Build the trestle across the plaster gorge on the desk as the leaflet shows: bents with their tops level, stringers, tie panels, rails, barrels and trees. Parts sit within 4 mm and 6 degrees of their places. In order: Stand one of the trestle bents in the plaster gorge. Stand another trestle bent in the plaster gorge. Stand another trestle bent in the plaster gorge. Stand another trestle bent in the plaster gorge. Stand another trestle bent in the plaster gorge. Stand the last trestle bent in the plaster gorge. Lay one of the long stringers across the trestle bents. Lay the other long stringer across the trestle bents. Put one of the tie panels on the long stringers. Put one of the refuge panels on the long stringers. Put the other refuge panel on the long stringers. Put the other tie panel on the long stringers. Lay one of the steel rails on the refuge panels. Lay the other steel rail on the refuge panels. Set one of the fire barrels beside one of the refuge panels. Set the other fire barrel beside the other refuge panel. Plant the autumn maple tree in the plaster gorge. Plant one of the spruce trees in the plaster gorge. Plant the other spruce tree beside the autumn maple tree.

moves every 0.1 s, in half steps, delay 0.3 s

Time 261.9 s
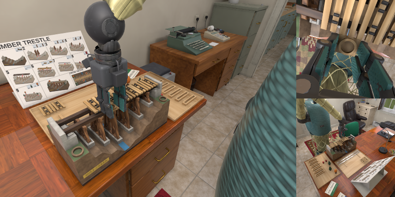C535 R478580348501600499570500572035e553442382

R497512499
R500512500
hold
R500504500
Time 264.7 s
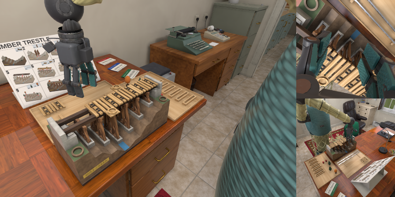C535 R448574368501600499528501596059e546460398

R415514549501464502500e478554522
R416520551501462502503e477554516
R418526550502462503500e475556512
R419532547502464503504e473560509
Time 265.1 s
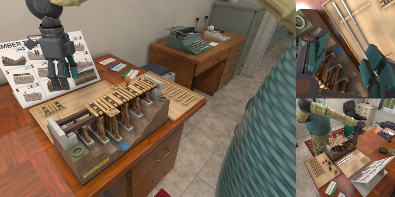C535 R427576381501600499497501600066e534479403

R422542545503464501500e469564502
R426554543503464501503e468568497
R432566537502462503500
R441574534502462503503
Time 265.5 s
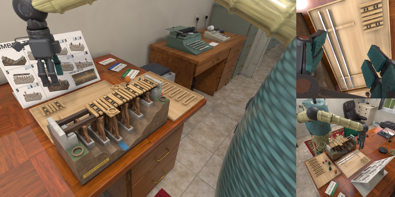C535 R412581390501600499473501596073e525491402

R452582528502464503500
R459590521504464502500
R470592513503466501500e495558503
R479588508501472502500e499550510
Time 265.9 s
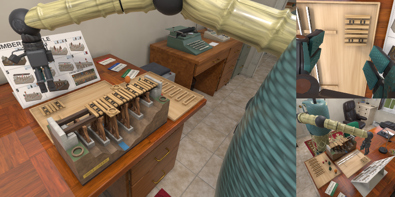C535 R398597400500600499444501583079e512515396

R487574505502484503500e507526517
R493556500e510510522
R495534499
R496518500
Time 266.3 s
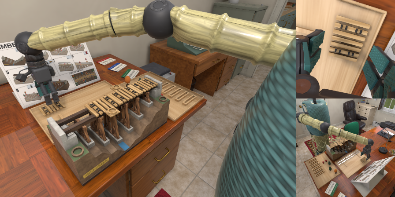C535 R394615402500600499428501569079e507531392

R498508501
hold
hold
hold
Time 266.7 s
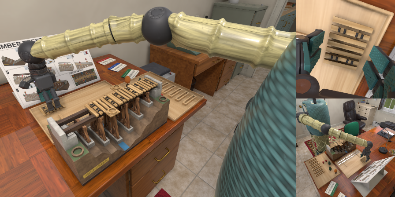C535 R394620402499600500428500569079e507533392

R496504500
hold
hold
hold
R496512500
